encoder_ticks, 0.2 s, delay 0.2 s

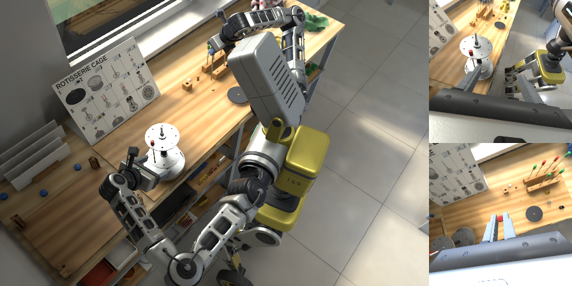R joints 140 59 -100 121 -81 102 -100, 387 -265 395, 47 -20 -86, -38 -93 1, 12. L joints 129 81 -119 108 151 -79 107, 352 237 312, -10 -81 -57, -99 13 0, 80. Torso joints 407. Base. Camera -8 722 1276, 19 -55 -81, -91 -42 7
3641,2720,913,3428,1121,3208,912,12,3512,2965,693,3272,3762,1150,3262,80,407,0,0,2048

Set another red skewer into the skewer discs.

3590,2545,940,3357,1145,3093,872,0,3512,2965,693,3272,3762,1150,3261,80,407,0,0,2048
